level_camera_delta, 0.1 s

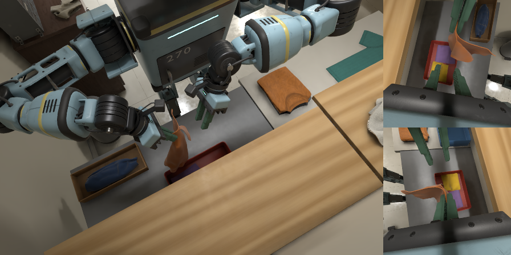R -97 657 237, 56 83 2, 44 -28 -85, 3. L -6 658 285, -28 86 -43, -45 28 85, 30. Base. Camera 1045, -5 93 37, 100 6 0

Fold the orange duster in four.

R500500500500500500501 B500500500
